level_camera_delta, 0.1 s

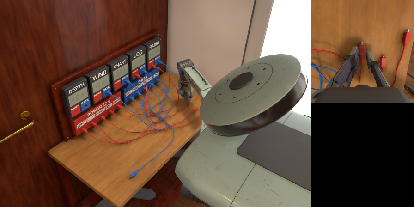R 188 989 1342, 15 97 19, 80 0 -60, 20. Base. Camera 1832, 0 61 80, 100 0 0

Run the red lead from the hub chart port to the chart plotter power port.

R500515500500499500500 B500500500
